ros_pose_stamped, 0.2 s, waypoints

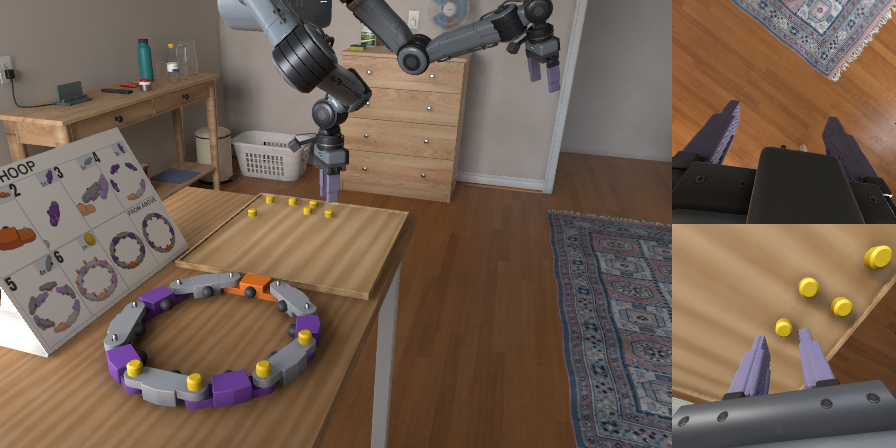R 210 -141 68, 0 0 -100, -72 69 0, 34. L 639 354 315, 21 28 -94, 57 -81 -11, 94. Base. Camera 762 -1337 561, -37 84 -40, 91 41 2
right_pose: {position: {x: 0.2096, y: -0.1415, z: 0.0677}, orientation: {x: -0.393, y: 0.920, z: -0.001, w: 0.002}}
right_gripper: {position: 0.0338}
left_pose: {position: {x: 0.6394, y: 0.3541, z: 0.3150}, orientation: {x: -0.942, y: -0.286, z: -0.144, w: 0.103}}
left_gripper: {position: 0.0940}
base: {forward: 0.0000, left: 0.0000, turn_left: 0.000}

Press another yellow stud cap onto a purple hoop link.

right_pose: {position: {x: 0.2096, y: -0.1412, z: 0.0673}, orientation: {x: -0.392, y: 0.920, z: -0.001, w: 0.002}}
left_pose: {position: {x: 0.6396, y: 0.3539, z: 0.3151}, orientation: {x: -0.942, y: -0.286, z: -0.144, w: 0.103}}
base: {forward: -0.0002, left: 0.0001, turn_left: 0.000}
